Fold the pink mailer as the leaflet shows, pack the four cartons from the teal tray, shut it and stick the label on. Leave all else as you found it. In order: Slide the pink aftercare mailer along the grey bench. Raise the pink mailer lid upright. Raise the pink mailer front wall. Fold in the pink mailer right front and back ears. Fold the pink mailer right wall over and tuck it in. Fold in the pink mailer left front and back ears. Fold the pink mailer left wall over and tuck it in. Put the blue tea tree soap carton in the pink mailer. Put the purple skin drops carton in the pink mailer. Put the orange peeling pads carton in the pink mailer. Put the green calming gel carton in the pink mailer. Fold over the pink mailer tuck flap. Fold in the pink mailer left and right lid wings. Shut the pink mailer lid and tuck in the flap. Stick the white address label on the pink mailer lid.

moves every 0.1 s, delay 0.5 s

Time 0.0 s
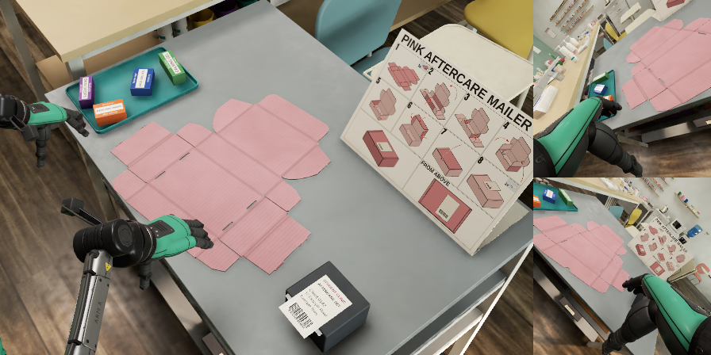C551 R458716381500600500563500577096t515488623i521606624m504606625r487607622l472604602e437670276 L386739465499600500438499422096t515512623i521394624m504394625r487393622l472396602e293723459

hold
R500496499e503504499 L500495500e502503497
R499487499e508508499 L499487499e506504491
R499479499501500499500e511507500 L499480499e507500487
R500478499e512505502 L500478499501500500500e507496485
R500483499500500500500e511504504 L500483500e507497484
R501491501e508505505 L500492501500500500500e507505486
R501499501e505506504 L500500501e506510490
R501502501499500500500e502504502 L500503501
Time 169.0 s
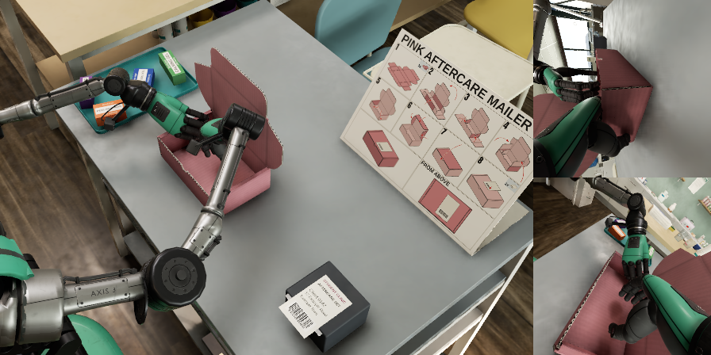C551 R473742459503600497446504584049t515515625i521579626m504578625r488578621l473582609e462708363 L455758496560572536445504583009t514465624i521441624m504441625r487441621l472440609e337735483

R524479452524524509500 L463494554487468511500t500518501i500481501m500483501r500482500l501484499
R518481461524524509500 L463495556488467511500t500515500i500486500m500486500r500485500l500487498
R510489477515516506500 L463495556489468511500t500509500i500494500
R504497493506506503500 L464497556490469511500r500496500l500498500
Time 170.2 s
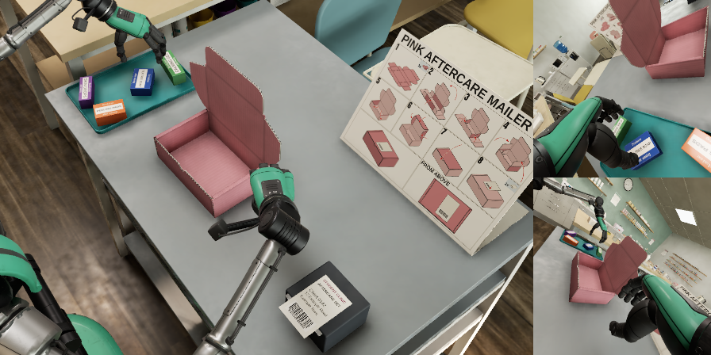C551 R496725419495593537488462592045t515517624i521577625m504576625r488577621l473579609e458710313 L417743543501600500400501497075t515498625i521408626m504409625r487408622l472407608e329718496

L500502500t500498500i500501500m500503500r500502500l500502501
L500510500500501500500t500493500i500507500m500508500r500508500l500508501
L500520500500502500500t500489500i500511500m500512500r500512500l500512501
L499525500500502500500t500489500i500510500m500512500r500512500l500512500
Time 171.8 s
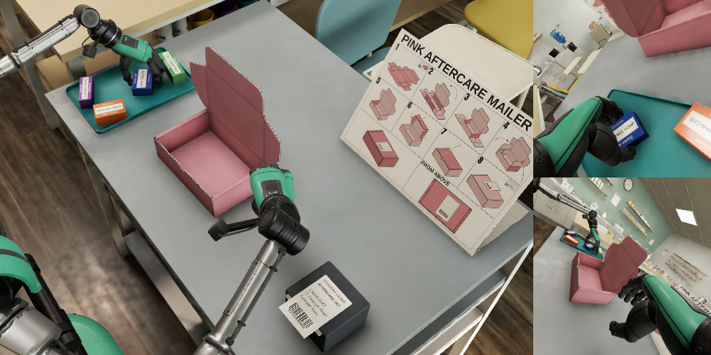C551 R496725418495593537487462592045t515517624i521577625m504576625r488577621l473579609e458710313 L416762543500600500400500498047t516485624i521423625m504423625r487424621l472425609e329724493

L509454471500515500500
L516475456500524500500
L520493446500530501500
L524501442500530501500
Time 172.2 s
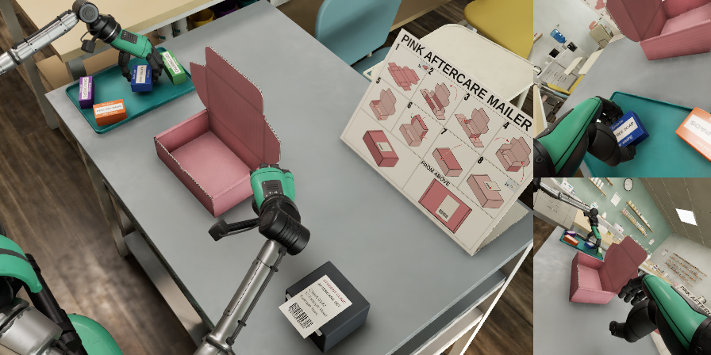C551 R496725419495593537487462592045t515517624i521577625m504576625r488577621l473579609e458710313 L416752544500600500400500499047t516486624i520423625m503424626r488424622l472427609e329720495

L528502442499527500500
L533501444499522500500
L536501447499517500500
L539501449500512500500
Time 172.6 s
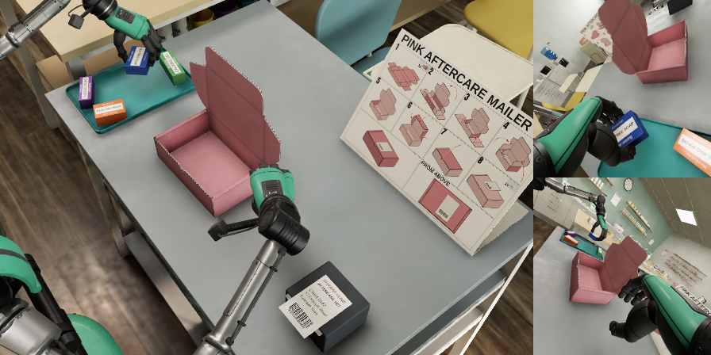C551 R496725418495593537487462592045t515517624i521577625m504576625r488577621l473579609e458710313 L420737532500600501402500519047t516486624i520423625m503424626r488424622l472428609e332717496

L541501451500509500500t499482497
L542501452499508499500
L543501452499508499500
L543501452500508499500
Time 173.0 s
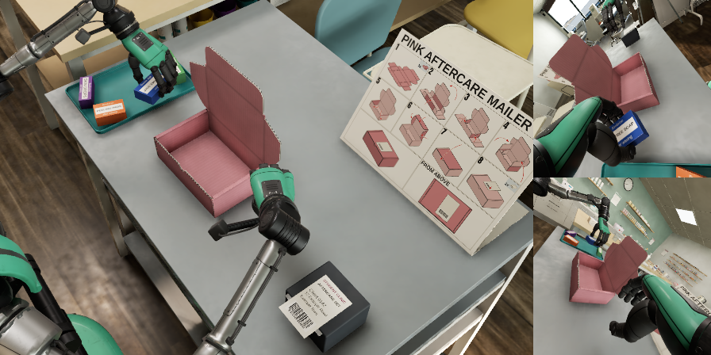C551 R496725419495593537487462592045t515517624i521577625m504576625r488577621l473579609e458710313 L432737508500600500417499556047t516486624i520423625m503424626r488424622l472428609e344719494

L542502454500508500500
L537509464500506500500
L530515476500504499500
L517511489
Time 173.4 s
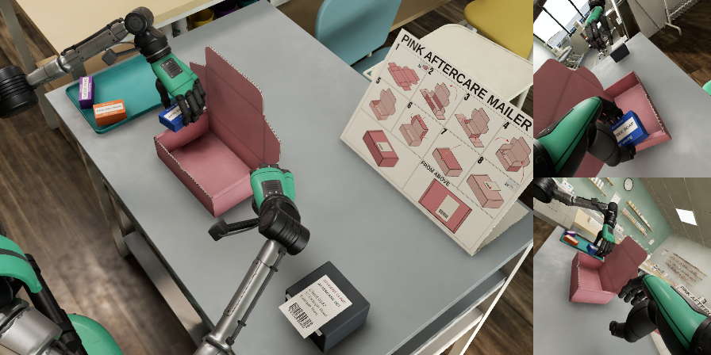C551 R496725418495593537487463592045t515517624i521577625m504576625r488577621l473579609e458710313 L452738484500600500428500569047t515486624i520424625m503424626r488424622l472428609e364719485

L505504497
hold
hold
hold
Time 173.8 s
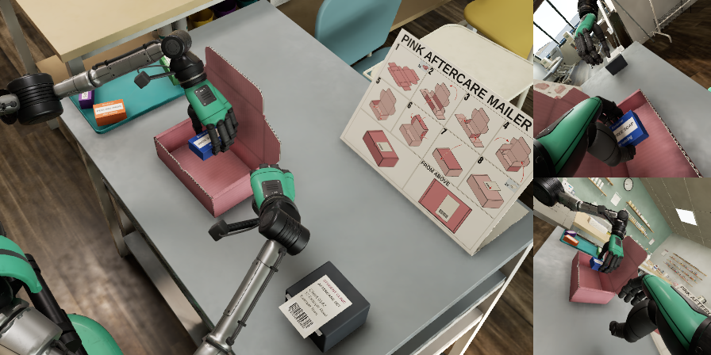C551 R496725418495593537487462592045t515517624i521577625m504576625r488577621l473579609e458710313 L469741466499600500436499577047t515486624i520424625m503424626r488424622l472428609e379714475

hold
L499499500
L498498501
hold
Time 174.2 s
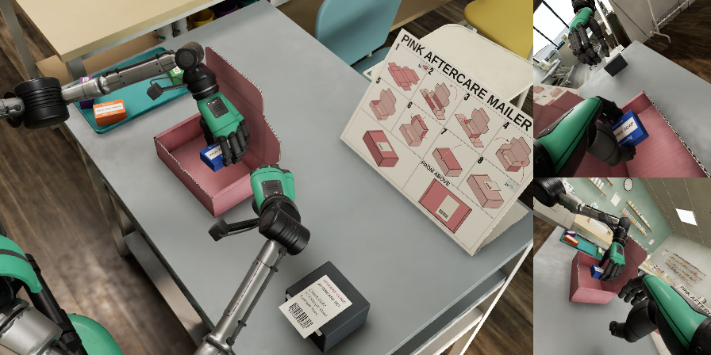C551 R496725419495593537487462592045t515517624i521577625m504576625r488577621l473579609e458710313 L472743464500600500437500577047t515486624i520424625m503424626r488424622l472428609e380714474

hold
Lt498482497i501511499m501507498r499502500l501501500
hold
L500504500
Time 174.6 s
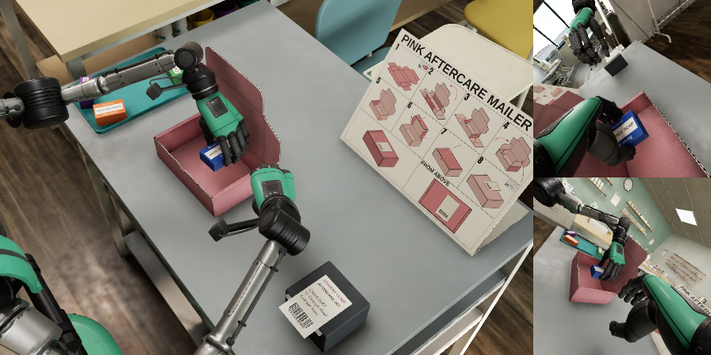C551 R496725418495593537487462592045t515517624i521577625m504576625r488577621l473579609e458710313 L472743465500600500436500577047t515486624i520424625m503424626r488424622l472428609e379714475

L500518500
L500530500
L500534500
L500531500
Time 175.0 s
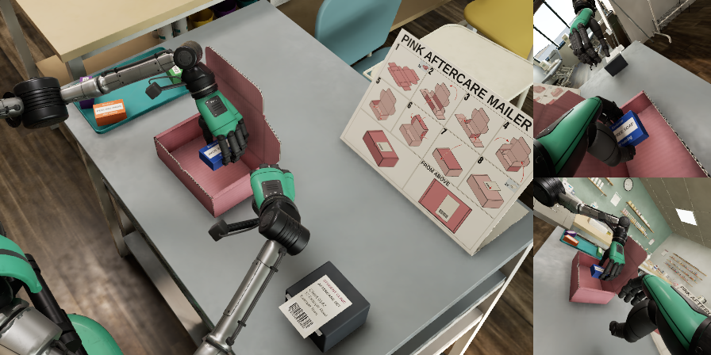C551 R496725418495593537487462592045t515517624i521577625m504576625r488577621l473579609e458710313 L472743465500600500436500577047t514486624i521424625m504424625r487424622l473427609e379714475

L500525500t501481497i500509498l499500500
L499518500e498503500
L500508500
hold
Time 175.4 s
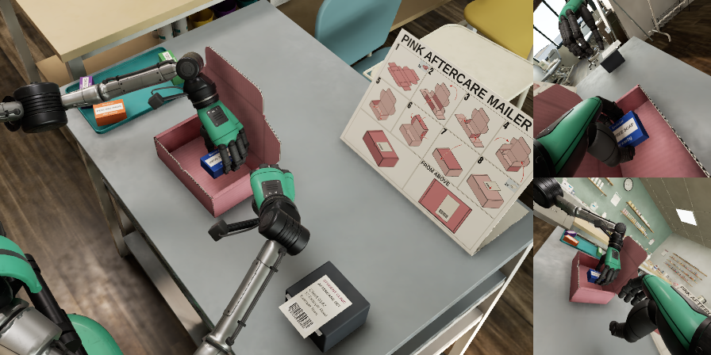C551 R496725418495593537487462592045t515517624i521577625m504576625r488577621l473579609e458710313 L472752465500600500436500577047t514486624i522424626m504424625r487424622l473428609e379717474

hold
hold
Lt500489499i500506500m500504499
L499499500t500498500i500501500m500501500r500501500
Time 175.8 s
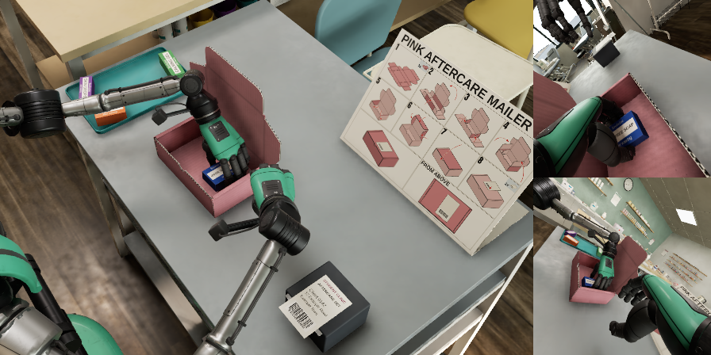C551 R496725418495593537487462592045t515517624i521577625m504576625r488577621l473579609e458710313 L472762465500600500437500577047t514486624i522424625m504424625r487424622l473427609e378720472

Lt500501500i500499500m500499500r500499500l500499500
L500494500t500501500i500498500m500498500r500498500l500498500
L500474500t500501500i500498500m500498500r500497500l500497500
L499453500t500502500i500498500m500497500r500497500l500497500
L494445505500499500500t500506500i500493500m500492500r500491500l500490500
L486450513500497500500i499492500m500491500r500491500l500486500
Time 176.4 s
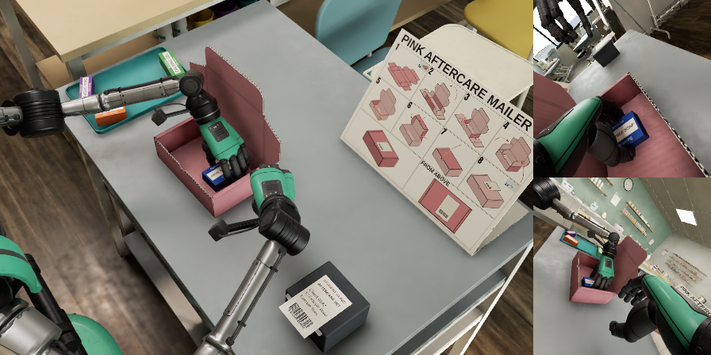C551 R496725418495593537487462592045t515517624i521577625m504576625r488577621l473579609e458710313 L472762465500600500437500577050t515488624i522423625m504423626r487424622l472427609e377720472

L472469529500494500500
L458487544500490501500r501497500
L451497551500488501500i500499500
L450498552500488500500
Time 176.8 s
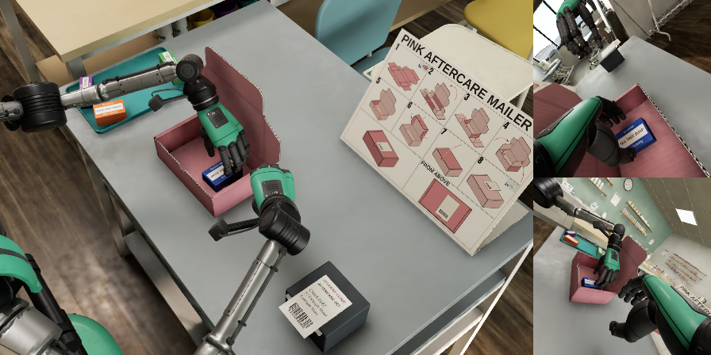C551 R496725418495593537487462592045t515517624i521577625m504576625r488577621l473579609e458710313 L471746466500600500436500577057t515491624i522419626m504419626r487419622l473421609e378716475

L450498551500489500500t500499500
L449498550499488501500e452501519
L448498548499486501500
L445498546500484501500
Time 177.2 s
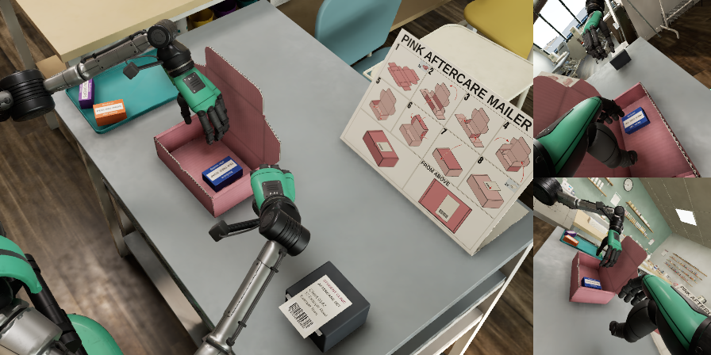C551 R496725419495593537487462592045t515517624i521577625m504576625r488577621l473579609e458710313 L455737482500600500426500568067t515494624i521413626m504412626r487412622l473410609e364718486

L442497542500481501500
L440495538500478501500
L439495535500475501500
L438494532499474501500
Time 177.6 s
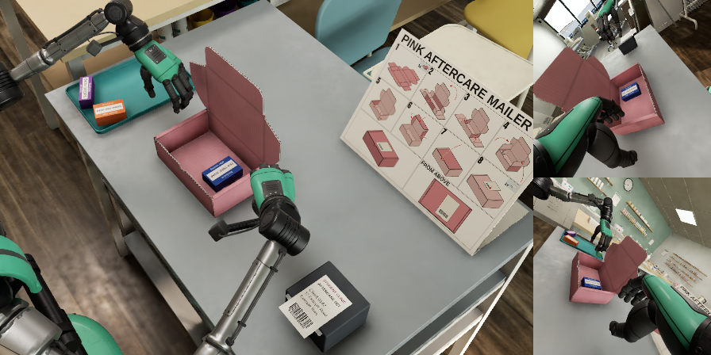C551 R496725418495593537487462592045t515517624i521577625m504576625r488577621l473579609e458710313 L433736503501600500415501553066t515494624i521413626m504412626r488412622l473410609e342720493

L438494530499475501500
L442497528500476501500e449489484
L457512521500482501500e468505481
L474531513500489501500e484517482
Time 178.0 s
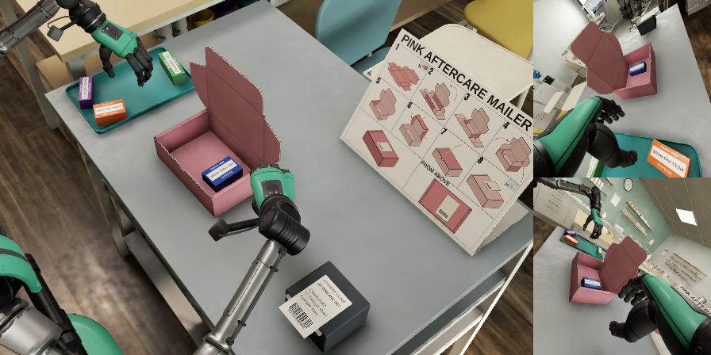C551 R496725419495593537487462592045t515517624i521577625m504576625r488577621l473579609e458710313 L411734519500600500404500527066t515494624i521413626m504412626r488412622l473410609e323719495

L489542507500495501500e492519484
L497544503
L500529500
hold
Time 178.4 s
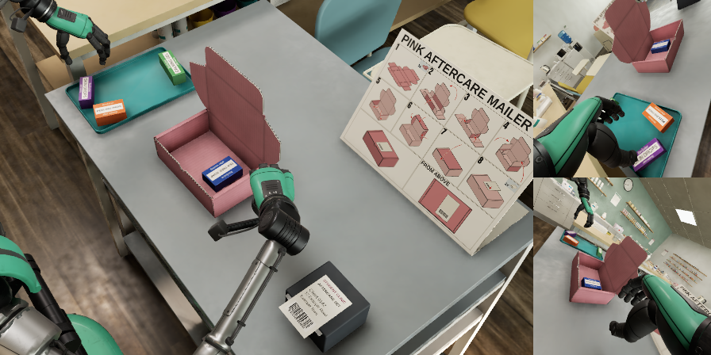C551 R496725418495593537487462592045t515517624i521577625m504576625r488577621l473579609e458710313 L384734532501600500401501488066t515494624i521413626m504412626r488412622l473410609e295715488

hold
hold
L500510499500499500500t500498500i500502500m500502500r500501499l500501500
L500521499t500492500i500507500m500508500r500507499l500507500
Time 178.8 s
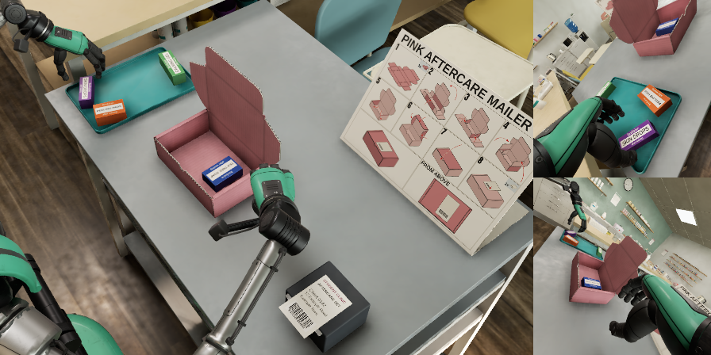C551 R496725419495593537487462592045t515517624i521577625m504576625r488577621l473579609e458710313 L381750533500600500401500484066t515494624i521413626m504412626r488412622l473410609e293721483

L500525499500499500500t500488500i500511500m500512500r500512500l500511500
L500523498t500489500i500512500m500512500r500512500l500511500
L500514498t500490500i500512500m500513500r500512500l500511500
L500505499t500491500i500513500m500513500r500512500l500511500
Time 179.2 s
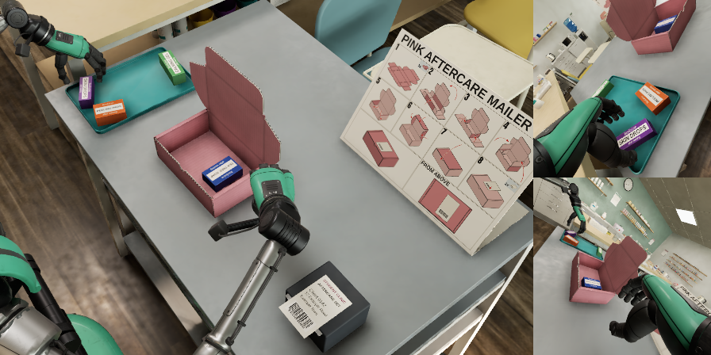C551 R496725418495593537487462592045t515517624i521577625m504576625r488577621l473579609e458710313 L381751533500600500401500484066t515494624i521413626m504412626r488412622l473410609e293722483

Lt500490500i500513500m500513500r500512500l500511500
Lt500496500i500506499m500501499r500507500l500505500
Lt501494498i500503498m500501498r500501500l500505500
L500500500t501486496i500504498m500502498r500501499
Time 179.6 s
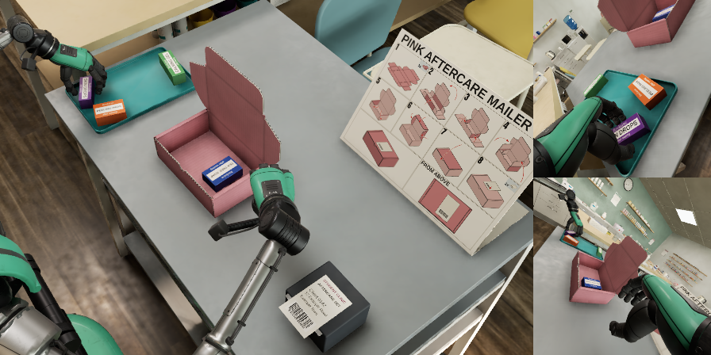C551 R496725418495593537487462592045t515517624i521577625m504576625r488577621l473579609e458710313 L381761532500600500401500483041t515482624i521426626m504426626r488425622l473423609e292725480

Lt501481495i499508498m500504499r500502499
L500498500i499509498
L500494500i499511497m500506499l500502499
L500486500i500511497
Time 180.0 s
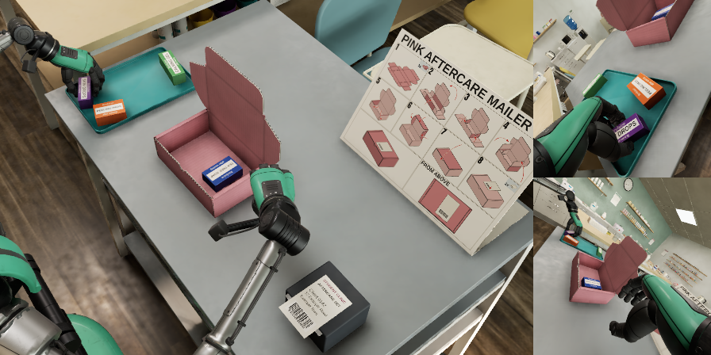C551 R496725418495593537487462592045t515517624i521577625m504576625r488577621l473579609e458710313 L381761532500600500401500483029t515479625i521435626m504434626r488436622l473434609e292725480

L500465500l500501500
L502446498500501500500
L514444492500506500500
L528455485500513500500t499482495m500504498l501501500
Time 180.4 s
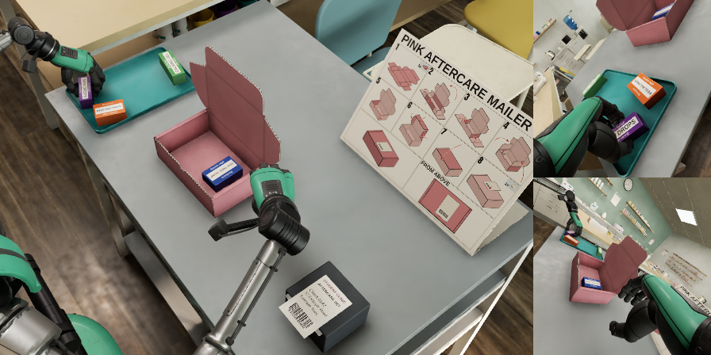C551 R496725418495593537487462592045t515517624i521577625m504576625r488577621l473579609e458710313 L381761532500600500401500483027t516476624i521434626m504435626r487435622l473437609e292725480

L541475480500519500500
L551493477499523500500e543501519
L557501474499526500500e558514514
L559501471500527499500e565515509
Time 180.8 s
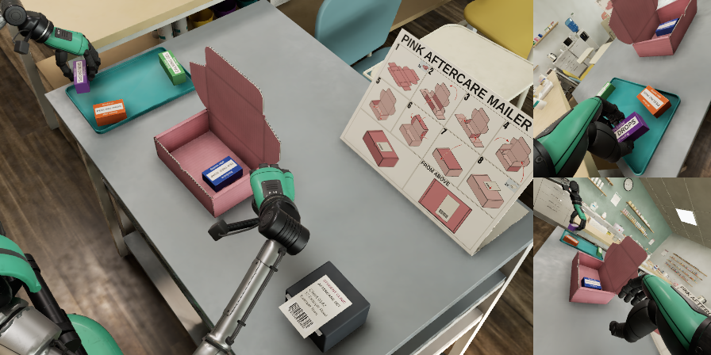C551 R496725419495593537487462592045t515517624i521577625m504576625r488577621l473579609e458710313 L382744532500600500401500484027t516477624i521434626m504435626r487436621l472437609e293721483

L558500468501526499500t498483496
L557501465500523499500
L554501462500520499500
L550501459500517499500
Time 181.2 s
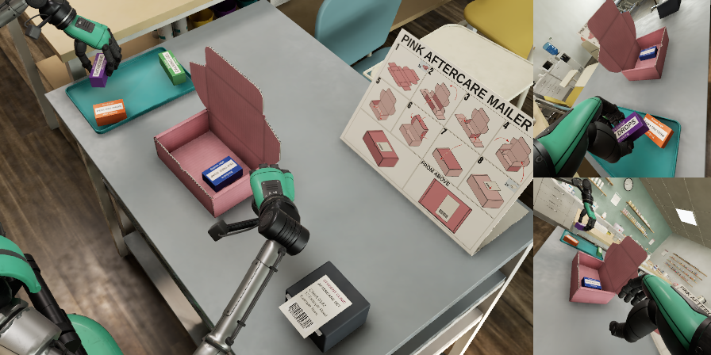C551 R496725418495593537487463592045t515517624i521577625m504576625r488577621l473579609e458710313 L401736523499600499401499514027t516477624i521434626m504435625r487436621l473437610e305715493

L547501455500513499500
L544501453500510499500
L543500452500509499500
L543500452500509499500
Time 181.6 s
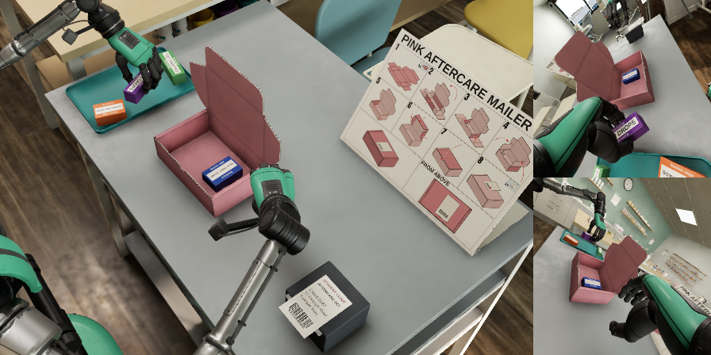C551 R496725418495593537487463592045t515517624i521577625m504576625r488577621l473579609e458710313 L429737507499600500415500552027t515477624i521435626m504435625r487436621l473437610e339719495

L544501451500509499500
L543502453500509500500
L539508463500508500500
L533515475500506499500
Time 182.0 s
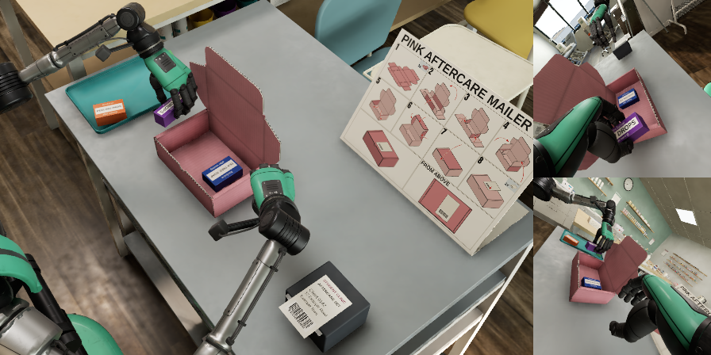C551 R496725418495593537487463592045t515517624i521577625m504576625r488577621l473579609e458710313 L449737487499600500425500566027t515477624i521435626m504435625r487436621l473437610e358719489

L519512488
L506504497t498482495m501504499
hold
L499500501
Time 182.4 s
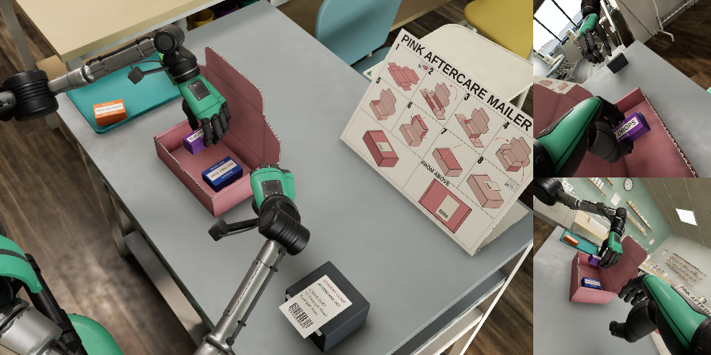C551 R496725418495593537487462592045t515517624i521577625m504576625r488577621l473579609e458710313 L467739468499600500435499576027t515477624i521435626m504435625r487436622l473437610e376714479

hold
hold
L500515500
L500529501
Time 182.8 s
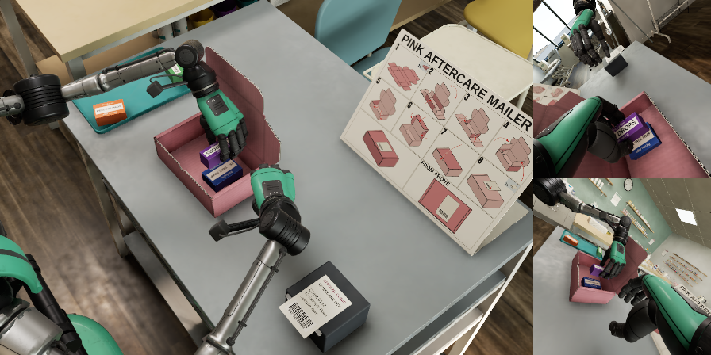C551 R496725419495593537487462592045t515517624i521577625m504576625r488577621l473579609e458710313 L472742465500600500437500577027t515477624i521435626m504435625r487436622l473437610e380713475

L500531500
L500523500
L500513500
hold
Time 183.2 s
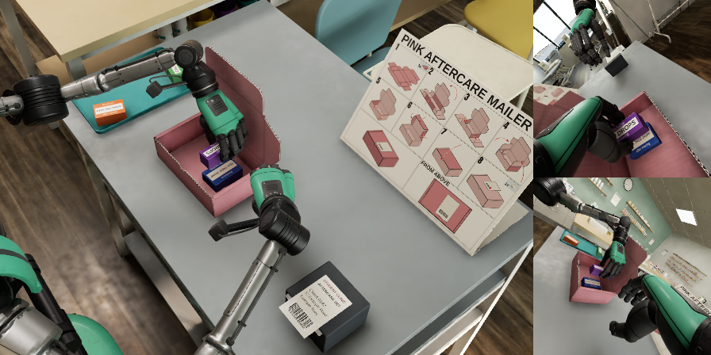C551 R496725418495593537487462592045t515517624i521577625m504576625r488577621l473579609e458710313 L472745465500600500436500577027t515477624i521435626m504435626r487435622l473437610e379714475

hold
hold
Lt498487497i500507498m500503499r500501500
L500498500t499496499i500502499m500501499l500501500
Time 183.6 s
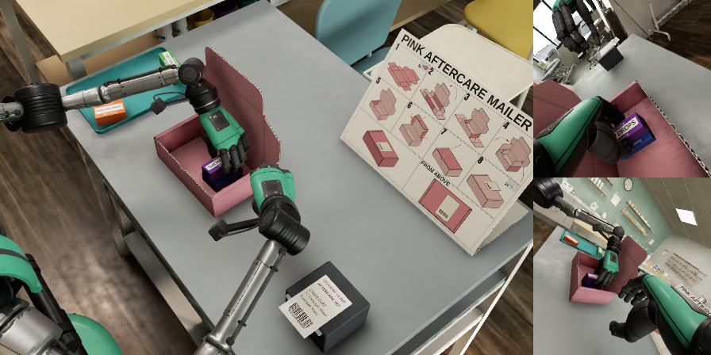C551 R496725418495593537487462592045t515517624i521577625m504576625r488577621l473579609e458710313 L472755465500600500437500577027t515477624i521435626m504435626r487435622l473437610e379717474

Lt500501500i500499500m500499500r500499500l500499500
L499494500t500501500l500498500
L499474500t500501500i500498500m500498500r500498500l500497500
L496455503t500502500i500497500m500497500r500497500l500497500
L483457516501502498500t500505500i500493500m500493500r500492500l500493500
L467471532502503497500t500509500i500488500m500488500r500488500l500487500e475497526
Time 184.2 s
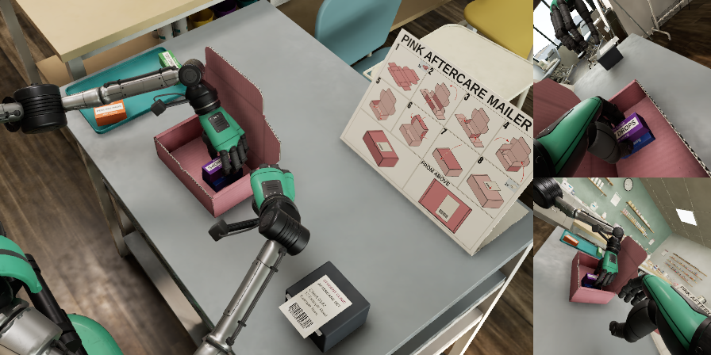C551 R496725418495593537487462592045t515517624i521577625m504576625r488577621l473579609e458710313 L472755465500600500437500577030t515479624i521434625m504434625r487435622l473437610e378718473

L456485544502504497500t500513500i500485500m500485500r500484500l499480500
L450494550502504497500t500512500i500486500m500486500r500486500l501485500
L448499552502504497500t500507500r500490500l501493499
L448499551502504496500t500502500l500496499
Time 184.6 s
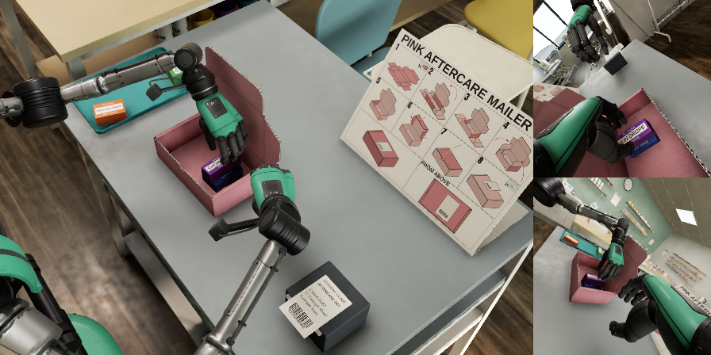C551 R496725418495593537487462592045t515517624i521577625m504576625r488577621l473579609e458710313 L470741468501600501437500578036t515481624i521430626m504430625r487431622l473432610e377714477

L447498549502505496500
L444498546503506495500
L438497538505508492500
L433496530506511490500
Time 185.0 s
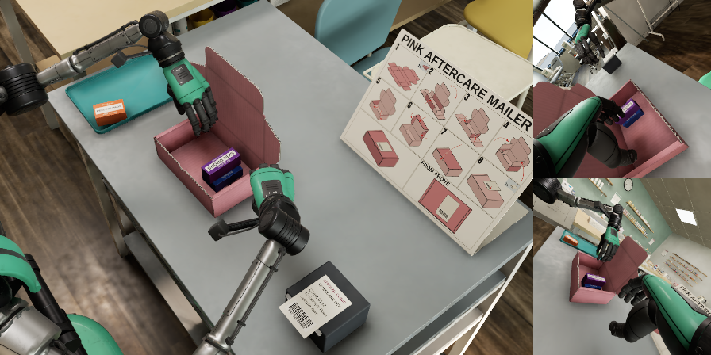C551 R496725419495593537487462592045t515517624i521577625m504576625r488577621l473579609e458710313 L452736485506600503441501581065t515494624i521414626m504414626r487414622l473412610e365716486

L429495520507513488500
L430497512507514487500e426494497
L447512506506511490500
L468530503504507494500
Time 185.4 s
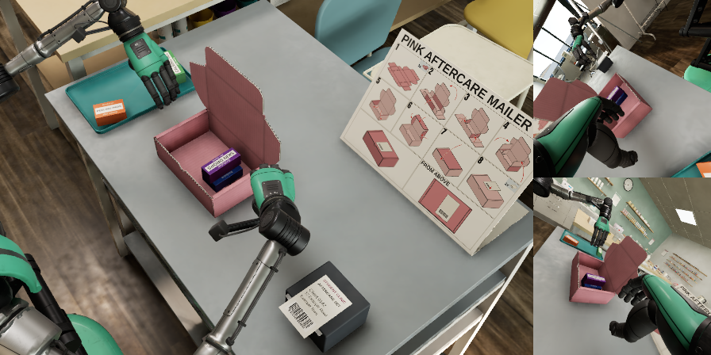C551 R496725418495593537487462592045t515517624i521577625m504576625r488577621l473579609e458710313 L426735507517598508449502586068t515495624i521412626m504412626r487411622l472409609e339718495

L486542502
L496543501
L499527500
L499509500
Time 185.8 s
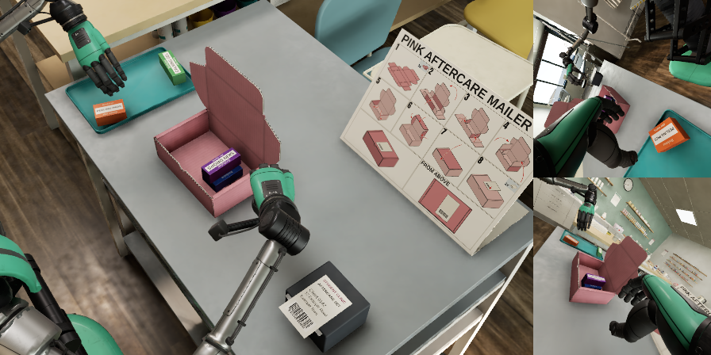C551 R496725419495593537487462592045t515517624i521577625m504576625r488577621l473579609e458710313 L401733513535593512464501593068t515495624i521412626m504412626r487411622l472409609e316718495

hold
hold
hold
hold
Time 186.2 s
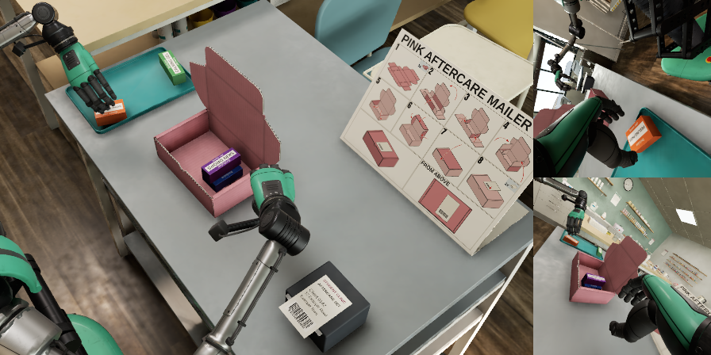C551 R496725419495593537488462592045t515517624i521577625m504576625r488577621l473579609e458710313 L395751514539591512468500595068t515495624i521412626m504412626r487411622l472409609e304721489

L500510500t500494500i500504500m500506500r500505500l500506501
L500521500t500489500i500510500m500511500r500511500l500511501
L500526500t500488500i500511500m500512500r500512500l500511500
L500523500t500489500i500511500m500512500r500512500l500509499
L500514500t500495500i500512500r500511500l500510499
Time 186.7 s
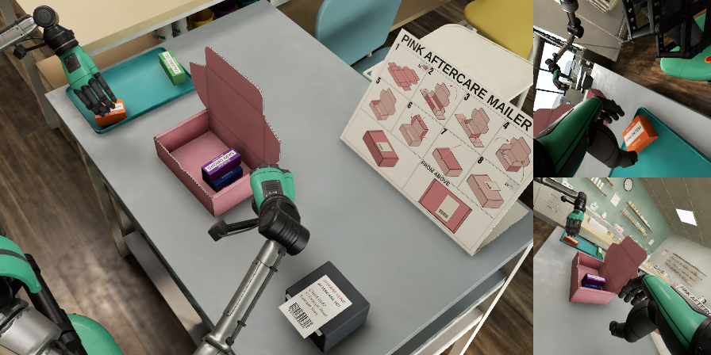C551 R496725418495593537487462592045t515517624i521577625m504576625r488577621l473579609e458710313 L395751514538591513468500595068t515495624i521412626m504412626r487411622l472409609e304721489

L500506500t501496499i500502499m500502499r500504500l500503500
Lt502488498i500502499m500502498
L500503501t503480497i500504499r501499500
L499498501m500503499r501502499
